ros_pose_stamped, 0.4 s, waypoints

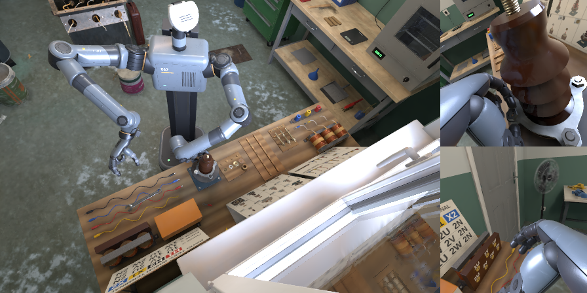R 576 -213 326, 55 34 -76, 52 -85 0, 72, tips 17 2 124, 28 91 125, 6 91 124, -13 40 66. L 434 120 118, 19 9 -98, 50 -87 1, 12, tips 17 -27 107, 26 -68 109, 6 -44 75, -13 -40 67. Base. Camera 987 65 1344, -46 13 -88, 4 99 12
right_pose: {position: {x: 0.5762, y: -0.2127, z: 0.3255}, orientation: {x: -0.905, y: -0.253, z: -0.330, w: 0.093}}
right_gripper: {position: 0.0718}
right_thumb: {thumb_x: 0.0165, thumb_y: 0.0024, thumb_z: 0.1237}
right_index: {index_x: 0.0276, index_y: 0.0906, index_z: 0.1246}
right_middle: {middle_x: 0.0056, middle_y: 0.0907, middle_z: 0.1243}
right_ring: {ring_x: -0.0131, ring_y: 0.0403, ring_z: 0.0664}
left_pose: {position: {x: 0.4338, y: 0.1199, z: 0.1179}, orientation: {x: -0.961, y: -0.257, z: -0.102, w: 0.021}}
left_gripper: {position: 0.0125}
left_thumb: {thumb_x: 0.0167, thumb_y: -0.0268, thumb_z: 0.1075}
left_index: {index_x: 0.0258, index_y: -0.0676, index_z: 0.1093}
left_middle: {middle_x: 0.0056, middle_y: -0.0439, middle_z: 0.0749}
left_ring: {ring_x: -0.0131, ring_y: -0.0403, ring_z: 0.0666}
base: {forward: 0.0000, left: 0.0000, turn_left: 0.000}

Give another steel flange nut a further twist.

right_pose: {position: {x: 0.5779, y: -0.2138, z: 0.3243}, orientation: {x: -0.905, y: -0.252, z: -0.330, w: 0.094}}
right_gripper: {position: 0.0719}
right_thumb: {thumb_x: 0.0166, thumb_y: 0.0027, thumb_z: 0.1237}
right_index: {index_x: 0.0272, index_y: 0.0905, index_z: 0.1245}
right_middle: {middle_x: 0.0056, middle_y: 0.0909, middle_z: 0.1244}
right_ring: {ring_x: -0.0133, ring_y: 0.0402, ring_z: 0.0665}
left_pose: {position: {x: 0.4266, y: 0.1266, z: 0.1170}, orientation: {x: -0.961, y: -0.256, z: -0.102, w: 0.021}}
left_gripper: {position: 0.0108}
left_thumb: {thumb_x: 0.0164, thumb_y: -0.0272, thumb_z: 0.1068}
left_index: {index_x: 0.0259, index_y: -0.0638, index_z: 0.1085}
left_middle: {middle_x: 0.0056, middle_y: -0.0441, middle_z: 0.0746}
left_ring: {ring_x: -0.0131, ring_y: -0.0403, ring_z: 0.0667}
base: {forward: 0.0003, left: 0.0000, turn_left: -0.001}
